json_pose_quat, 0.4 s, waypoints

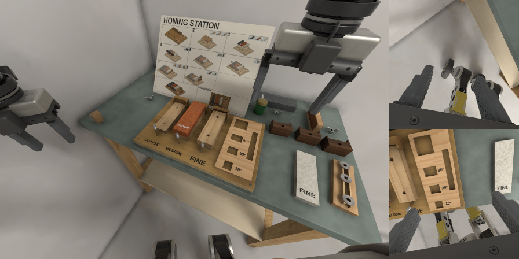R 335 -205 209, 0 0 -100, -44 -90 0, 101. L 350 309 112, 0 0 -100, 26 -97 0, 58. Base. Head -5 48. Camera 118 -7 383, 66 -6 -75, -9 -100 0
{"right": {"position": [0.335, -0.205, 0.209], "rotation": [0.001, -0.974, 0.227, 0.001], "gripper": 0.101}, "left": {"position": [0.350, 0.309, 0.112], "rotation": [0.001, 0.992, 0.130, 0.002], "gripper": 0.058}, "base": [0.000, 0.000, 0.000], "head": [-0.087, 0.843]}

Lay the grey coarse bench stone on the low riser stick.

{"right": {"position": [0.370, -0.245, 0.191], "rotation": [-0.002, -0.881, 0.474, -0.002], "gripper": 0.094}}
